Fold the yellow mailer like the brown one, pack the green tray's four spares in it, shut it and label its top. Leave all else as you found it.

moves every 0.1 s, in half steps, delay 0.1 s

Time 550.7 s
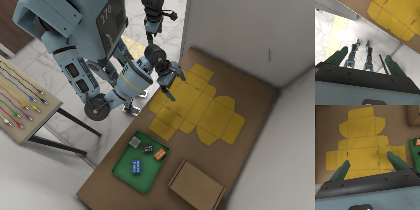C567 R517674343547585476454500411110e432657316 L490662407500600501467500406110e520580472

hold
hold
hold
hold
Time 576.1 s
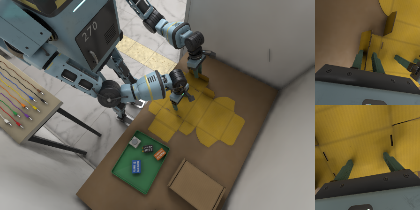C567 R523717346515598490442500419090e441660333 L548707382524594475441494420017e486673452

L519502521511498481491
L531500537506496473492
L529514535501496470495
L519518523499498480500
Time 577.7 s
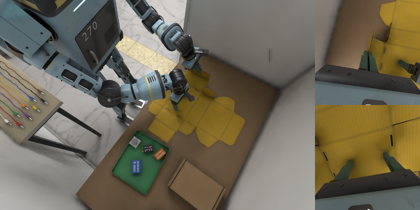C567 R523717346515598490442500419090e441660333 L548694382552585490447524419002e486673451

L484482475498496502500
L504504501491498509500
L519524523484500514500
L524532530479502515540
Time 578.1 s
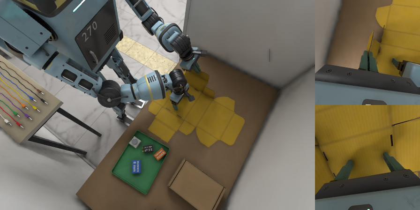C567 R523717346515598490442500419090e441660333 L548692381550586486445519418002e485673450

L520524525481502515540
L515504519486502512536
L492496525491502519500
L468500536495504530511
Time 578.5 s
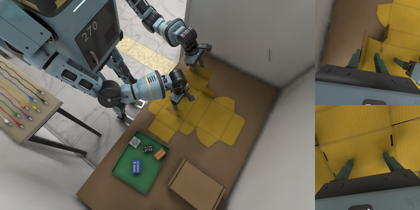C567 R523717346515598490442500419090e441660333 L549694386539589476442503418048e485674456

L451510541497504530500
L443526540499502522505
L440546533500500512500
L440560523501500506503
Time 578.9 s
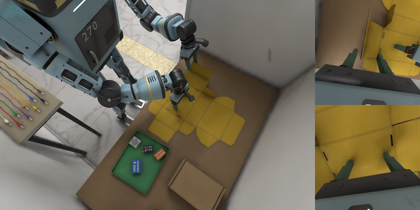C567 R523717346515598490442500419090e441660333 L537699395524593474441493419057e479678463

L450570509
L464574495
L481552491
hold
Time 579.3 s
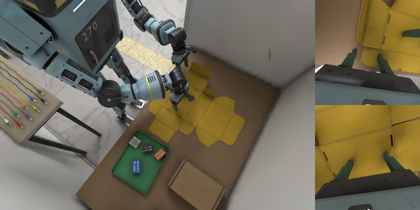C567 R523717346515598490442500419090e441660333 L529712395523594474441492420060e470682466

L502504498
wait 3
L504502499
L504504499
L504504499
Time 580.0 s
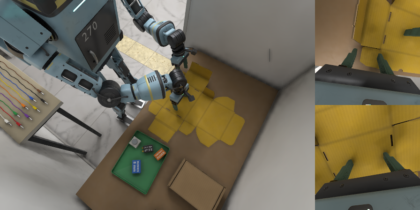C567 R523717346515598490442500419090e441660333 L529712395523594474441492420060e471682466

hold
hold
L496524497
L491542493
L486534486
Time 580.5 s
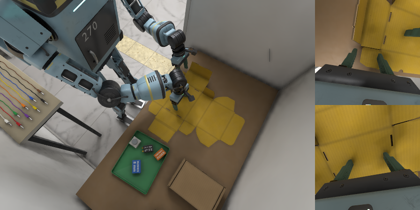C567 R523717346515598490442500419090e441660333 L528716395523594474441492420060e469683467

L487510480
L487504480
L492496485
L496474489
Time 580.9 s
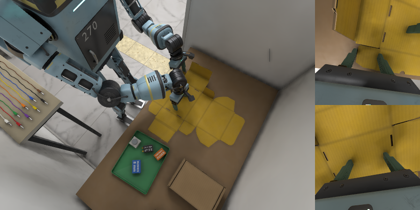C567 R523717346515598490442500419090e441660333 L526717392524594475441494419061e468683465

L494460487
L501492496
L509534509
L505536505
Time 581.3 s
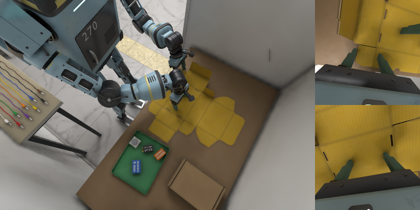C567 R523717346515598490442500419090e441660333 L526714392524594475441493419060e469683465

L499508492
L494482485496502501500
L492466485493502505500
L489458480487504508500
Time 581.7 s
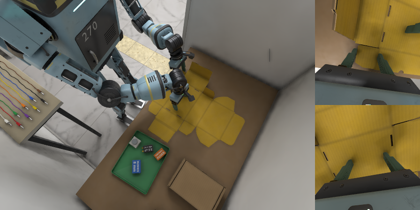C567 R523717346515598490442500419090e441660333 L526715392523594473441492420061e469683465

L484458473482506511487
L474462460479506515500
L465474448477506517478
L464492444479506515500
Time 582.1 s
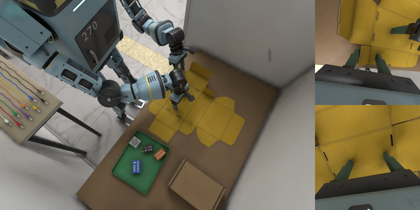C567 R523717346515598490442500419089e441660333 L522706386514591462440477423041e468683461

L466508446484504512490
L469528453489502508500
L475540462493502505500
L482546471495502503500
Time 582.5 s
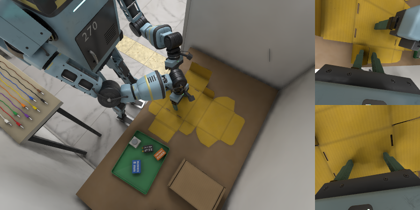C567 R523717346515598490442500419089e441660333 L515709376507587452441465427024e463684457

L489538480
L501502492502500498500
L514468498507498497506
L531458493515498496500
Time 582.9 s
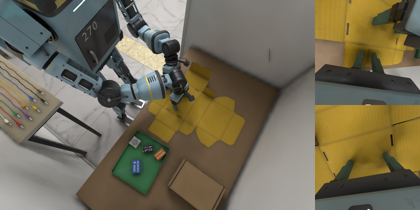C567 R523717346515598490442500419089e441660333 L513712373507588452440465428024e464684456

L538466488521498495500
L530480490515498496500
hold
hold
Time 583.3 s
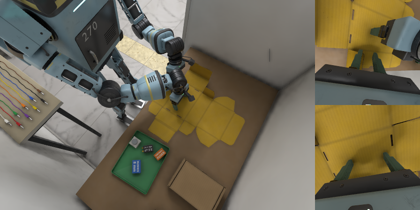C567 R523717346515598490442500419089e441660333 L519706371510592462441475424030e470680450

hold
hold
hold
R491504491500500502500 L509504491505510497508
R489484482500500502493e490500474 L517504484509518493516
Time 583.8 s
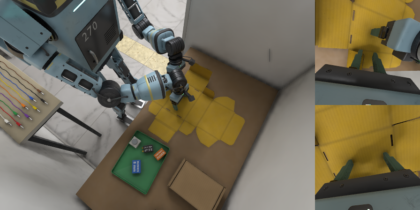C567 R523717346515598490442500418090e440660332 L519706371510592462440475424031e471680450

R488470472500500500500e487496466 L519500483511522494500
R489462468498498498482 L517500482511524494509
R484472461499500496500 L517504484511524494500
R483482451497500495495 L517508484511524494509
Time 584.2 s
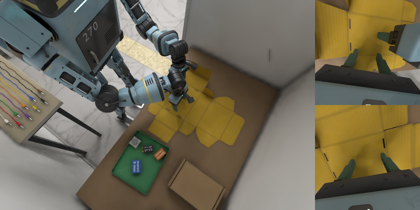C567 R521711340515598489443500418065e437660325 L523706367509594468427484434055e478676446

R494488432497500491500 L515512480509528493500
R506490418498498486500 L514516476507534493510
R512494411499498482500 L514518476505536493500
R514496411499500482497 L512516476505536493510
